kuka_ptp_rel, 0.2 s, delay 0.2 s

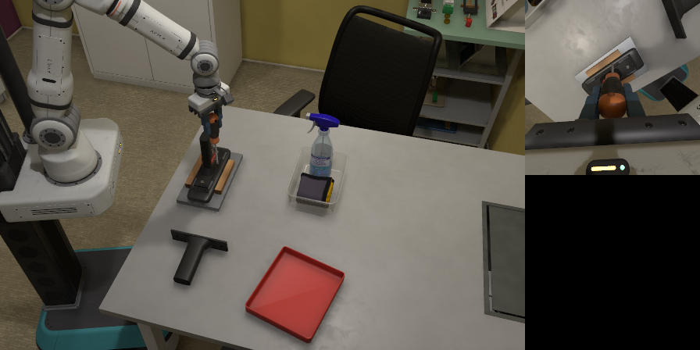R joints -2 11 121 0 48 52, 476 18 272, 1 0 -100, -76 -65 0, 32. Torso joints 508. Base. Camera 551 -1079 1199, 4 69 -72, 100 -7 -1

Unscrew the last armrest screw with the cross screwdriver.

PTP_REL {A1 0.31, A2 -0.58, A3 3.70, A4 -0.13, A5 -2.58, A6 22.79}
GRIP(21.9)
